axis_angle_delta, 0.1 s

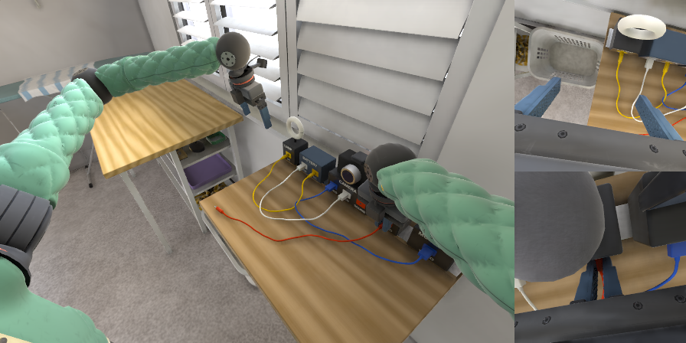R 811 150 50, 20 6 -98, 30 -95 0, 10. L 627 545 202, 20 6 -98, 28 -96 0, 110. Camera 458 -151 575, 16 76 -64, 95 -30 -12

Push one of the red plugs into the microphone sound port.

right position: 0.1 0.1 0.1; rotation: 0.16 0.88 0.44 0.1; gripper: 2.2
left position: 0.0 0.0 0.0
